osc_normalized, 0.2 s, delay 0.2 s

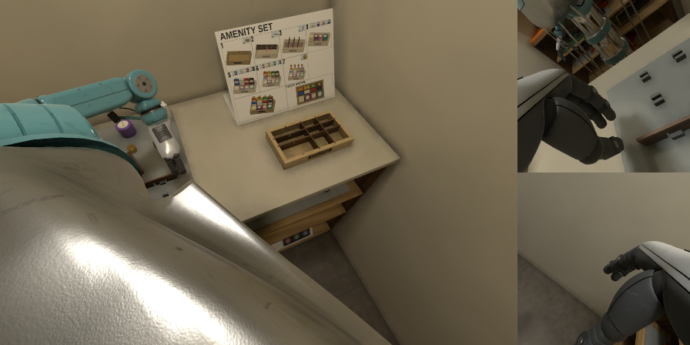R 138 -320 732, 0 0 -100, 88 -48 0, 96, tips 15 -12 123, 21 106 124, 4 106 125. L 204 459 929, -2 0 -100, 24 97 -1, 22, tips 15 -28 124, 24 -65 125, 7 -66 125. Base. Head 40 58. Camera 86 44 1470, 40 34 -85, 65 -76 0

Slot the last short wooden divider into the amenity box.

[0.000, 0.000, 0.000, 0.000, 0.000, 0.000, -1.00, 0.000, 0.000, 0.000, 0.000, 0.000, 0.000, 0.000, 0.000, 0.000, -0.205, 0.137, -0.010, -0.006, -0.010, -0.084, 0.53, 0.000, 0.000, 0.000, 0.000, 0.000, 0.000, 0.000, 0.000, 0.000, 0.000, 0.000, 0.000, 0.000, 0.000]
